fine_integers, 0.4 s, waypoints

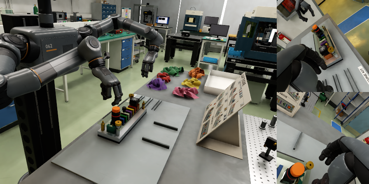R 495 -101 197, 0 -1 -100, 97 -22 1, 45, tips 17 16 124, 26 77 125, 6 77 124, -13 40 67. L 466 319 189, 0 0 -100, -18 98 0, 38, tips 17 -19 123, 26 -74 124, 6 -74 125, -13 -40 67. Base. Camera 887 -692 545, -38 83 -40, 89 44 7
49536,-10123,19672,24485,19485,-109,4462,1710,1601,12352,2631,7733,12477,560,7695,12410,-1311,4026,6667,46643,31933,18892,2814,-31260,40,3773,1720,-1944,12342,2597,-7354,12418,560,-7381,12485,-1307,-3995,6690,0,0,0

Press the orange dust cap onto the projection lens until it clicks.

48495,-16806,21091,24590,19507,24,4576,1717,1483,12349,2656,7736,12475,560,7672,12409,-1316,4042,6649,46644,31877,18897,2674,-31272,12,3775,1723,-1935,12341,2648,-7356,12417,560,-7392,12484,-1336,-4093,6607,-2,-1,4
